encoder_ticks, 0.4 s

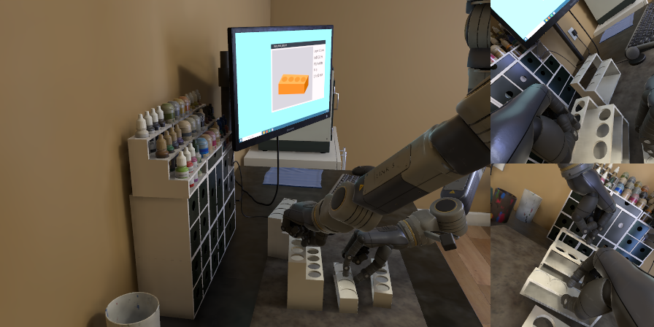R joints -58 -4 -5 72 -79 -48 108, 383 73 53, 48 19 -86, 87 5 49, 4, tips 15 33 124, 16 60 125, 6 44 74, -10 40 66, -22 39 59. L joints 45 69 -130 80 34 10 33, 488 79 122, 19 -30 -94, -51 78 -35, 0, tips 21 -44 81, 17 -48 125, 6 -44 74, -10 -40 66, -22 -39 60. Torso joints 682. Camera 469 880 537, 17 -94 -29, -98 -18 -1
1384,2007,1992,2865,1154,1503,3281,4,15,33,124,16,60,125,6,44,74,-10,40,66,-22,39,59,2565,2835,566,2959,2431,2165,2425,0,21,-44,81,17,-48,125,6,-44,74,-10,-40,66,-22,-39,60,682

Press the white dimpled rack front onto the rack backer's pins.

1402,2025,2011,2849,1152,1537,3268,3,15,34,124,16,60,125,6,44,74,-10,41,66,-21,39,60,2551,2820,558,2939,2428,2159,2423,0,21,-45,81,17,-49,125,6,-43,75,-10,-40,67,-22,-39,60,681
